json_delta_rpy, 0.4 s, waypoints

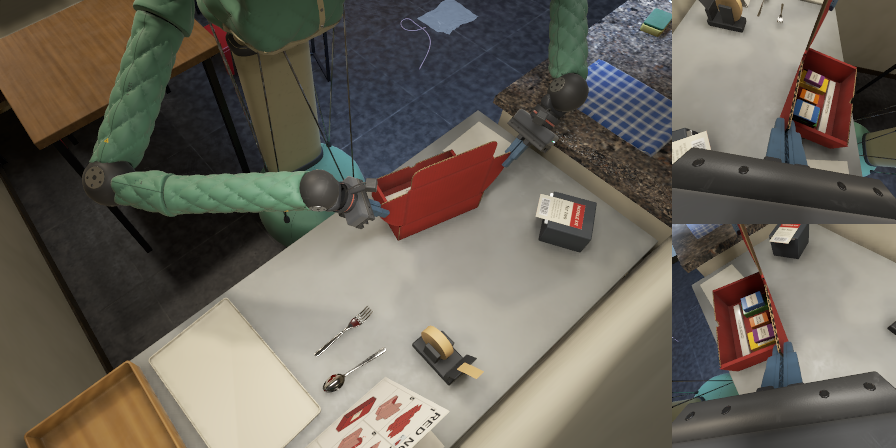R 726 -126 174, 23 67 -71, 95 -32 -1, 2. L 779 217 174, 2 -71 -71, -100 -3 0, 2. Base. Camera 1205 -505 1151, -45 23 -86, 54 84 -5

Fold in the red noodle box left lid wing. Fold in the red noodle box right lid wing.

{"right": {"position": {"x": -24.5, "y": 16.1, "z": -0.5}, "rotation": {"roll": -0.1, "pitch": -0.2, "yaw": -26.3}, "grip": 0.00}, "left": {"position": {"x": -27.7, "y": -6.2, "z": -0.7}, "rotation": {"roll": 0.6, "pitch": -0.2, "yaw": 26.0}, "grip": 0.00}}
